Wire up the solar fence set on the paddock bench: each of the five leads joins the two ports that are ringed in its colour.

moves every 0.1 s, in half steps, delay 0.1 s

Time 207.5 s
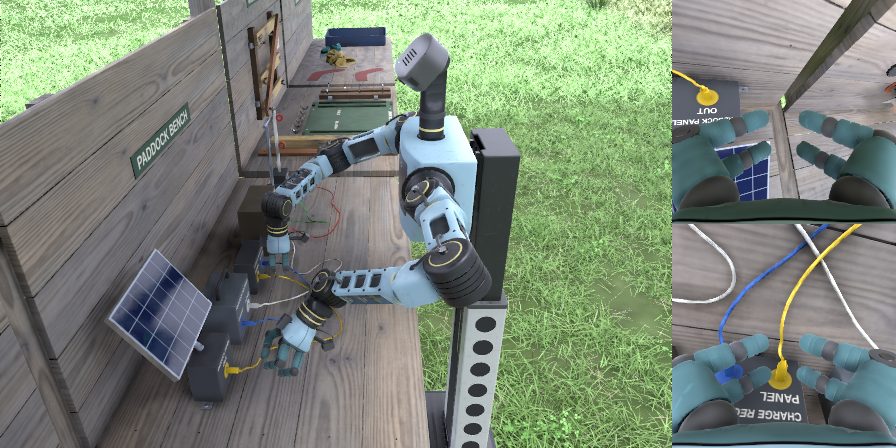C530 R453730589492600497512498401026t519479609i519521609m481521609r481479609e497667656 L459710465437571468528482406025t519520609i519479609m481480609r481521609e550636444

R599436491464498559500
R595436489465498557500
R582438489471498547500
R567446490477500534500
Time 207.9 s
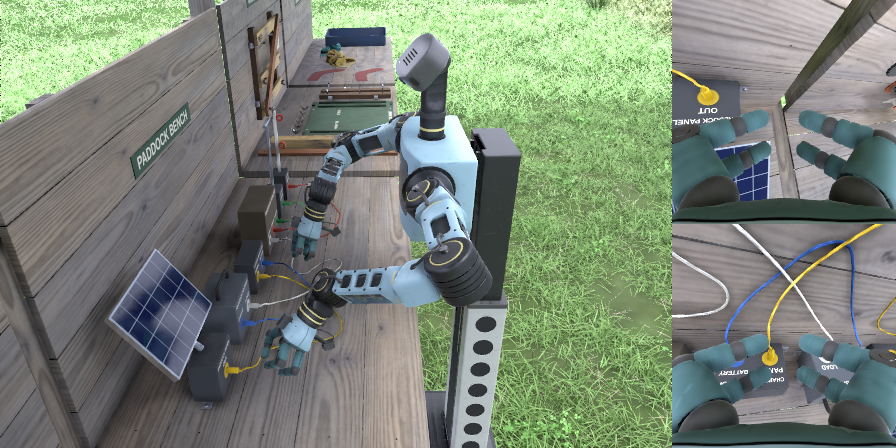C530 R468718587460589479515484402026t519479609i519521609m481520609r481479609e508668673 L459710465437571468528482406025t519520609i519479609m481480609r481521609e550636444

R543464494486500521500
R522482497
hold
hold
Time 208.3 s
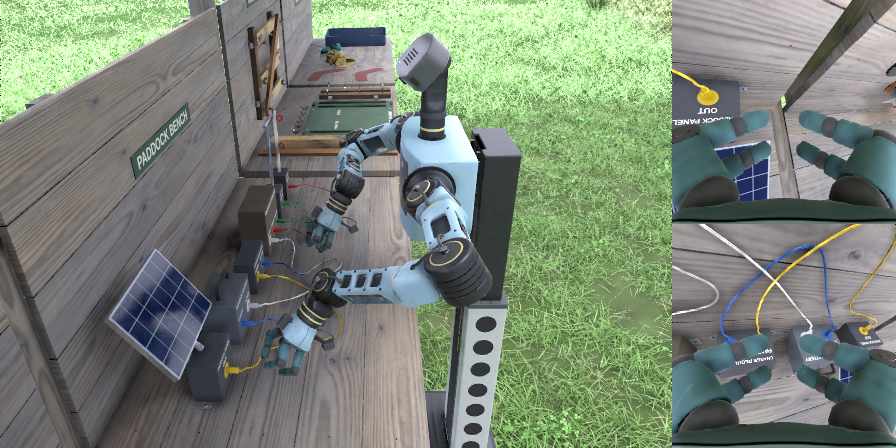C530 R476711585446579471518477404026t519479609i519521609m481520609r481479609e513669678 L459710465437571468528482406025t519520609i519479609m481480609r481521609e549636444

hold
hold
hold
hold
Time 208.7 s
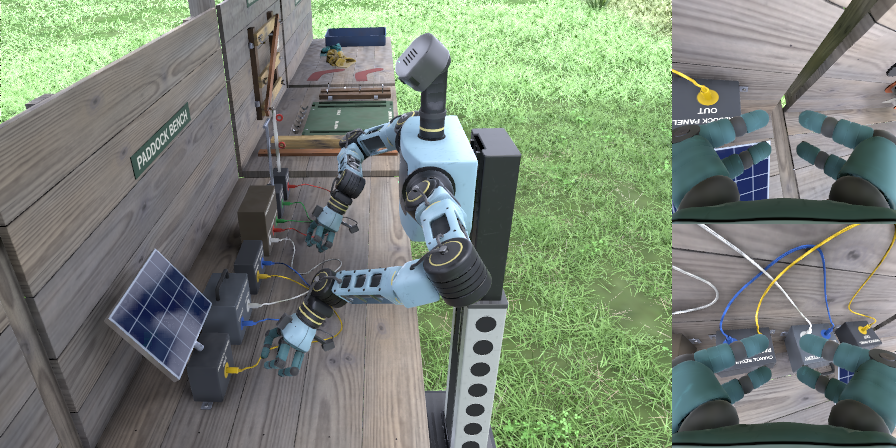C530 R476711585446579470518477404026t519479609i519521609m481520609r481479609e513669678 L459710465437571468528482406025t519520609i519479609m481480609r481521609e549636444

hold
hold
hold
hold
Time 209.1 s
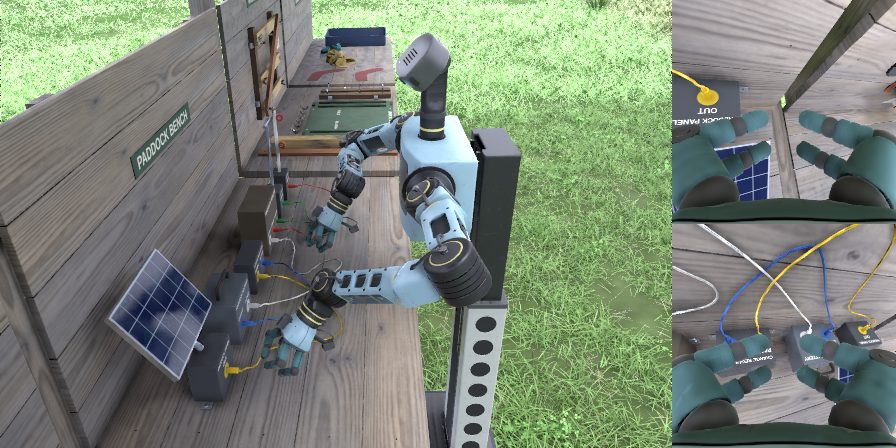C530 R476711585446579470518477404026t519479609i519521609m481520609r481479609e513669678 L459710465437571468528482406025t519520609i519479609m481480609r481521609e549636444

done
